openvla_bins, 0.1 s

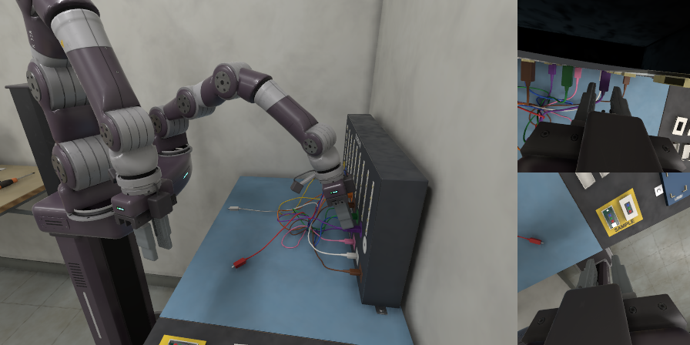R -189 139 529, 7 93 37, -46 36 -81, 26. L 223 120 720, 38 88 30, -21 39 -90, 26. Base. Camera 562, -3 -92 -40

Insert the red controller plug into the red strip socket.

128 128 128 128 128 128 70 122 126 128 128 140 133 70 128 128 128
